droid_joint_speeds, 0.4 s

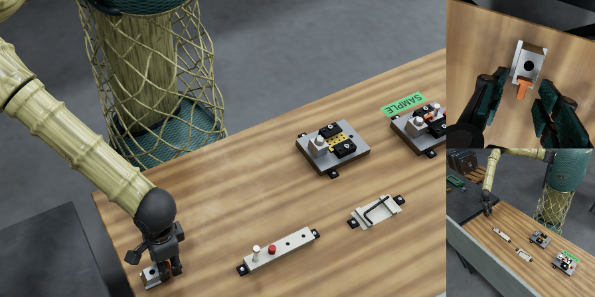R joints 107 49 41 81 -71 -57 -57, 818 -482 53, 1 0 -100, -98 20 -1, 44. Torso joints 763. Base. Camera 1290 -682 1123, -48 38 -79, 62 79 0

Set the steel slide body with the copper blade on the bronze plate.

[0.15, -0.16, -0.18, 0.06, -0.26, -0.20, 0.29, 0.60, 0.003, 0.000, 0.000, 0.000]
